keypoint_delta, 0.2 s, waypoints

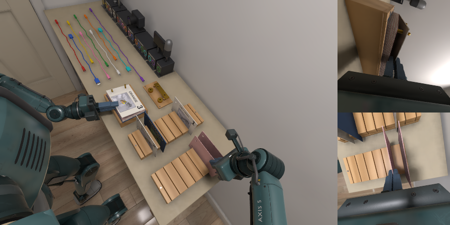R 237 563 157, -19 94 27, 83 1 56, 1. L -135 591 379, 97 -2 25, -3 -100 3, 6. Base. Camera 665, 12 85 52, 99 -14 0

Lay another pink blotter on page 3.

R500477500504500503496500498 L501500488500495499500504499
